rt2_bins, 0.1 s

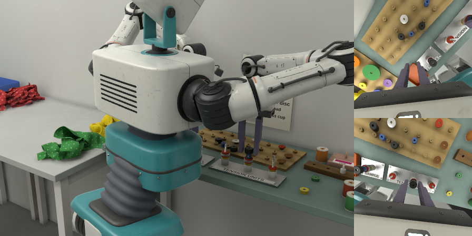R 316 -124 80, 0 0 -100, 39 -92 0, 34. L 300 110 87, 0 0 -100, -45 -89 0, 26. Base. Camera -616 -873 585, 62 72 -33, 76 -65 0

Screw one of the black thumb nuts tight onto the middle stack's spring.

0 128 128 128 128 129 136 226 128 128 128 128 128 128 203 128 128 128
